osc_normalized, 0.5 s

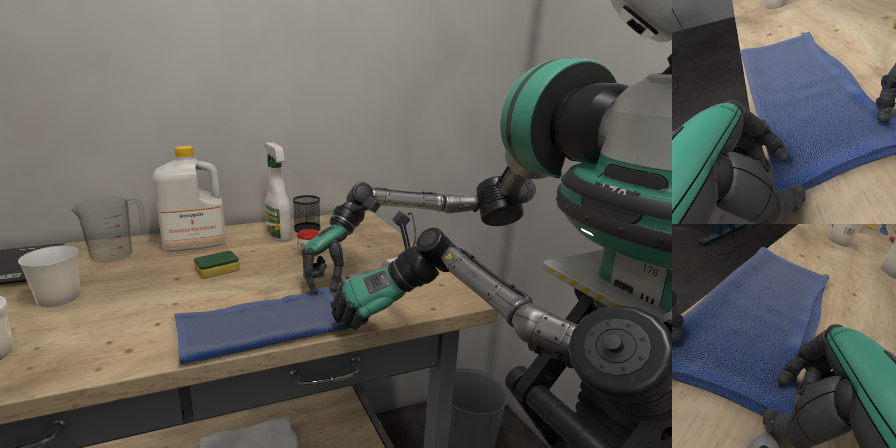R 381 -407 23, 5 35 -93, 100 6 8, 14, tips 15 26 124, 15 68 125, 7 43 74, -10 40 66, -22 39 59. L 369 -279 24, 10 -46 -88, -99 -5 -9, 14, tips 15 -26 124, 15 -67 125, 7 -43 74, -10 -40 66, -21 -40 60. Camera 624 416 469, -30 -90 -33, -95 31 -1

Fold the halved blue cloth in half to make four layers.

[0.001, 0.012, -0.056, 0.000, 0.000, 0.000, 1.00, 0.012, 0.129, -0.033, 0.019, -0.116, -0.034, 0.000, 0.003, -0.016, 0.000, 0.000, -0.019, 0.004, -0.002, -0.008, 0.003, -0.017, -0.048, 0.000, 0.000, 0.000, 0.69, 0.000, 0.000, 0.000, 0.000, 0.000, 0.000, 0.000, 0.000, 0.000, 0.000, 0.000, 0.000, 0.000, 0.000, 0.000]
